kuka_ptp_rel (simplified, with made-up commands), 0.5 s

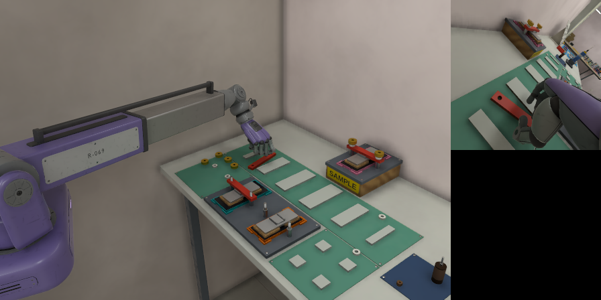R joints -32 82 315 -34 -87 100, 772 340 30, -3 4 -100, 44 -90 -5, 12, tips 17 26 104, 18 70 106, 6 37 87, -9 32 78, -18 32 70. Torso joints 703. Base. Camera 287 -789 766, 26 83 -50, 94 -34 -7

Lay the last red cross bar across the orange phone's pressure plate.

PTP_REL {A1 0.04, A2 -0.05, A3 1.8, A4 0.34, A5 0.06, A6 0.48}
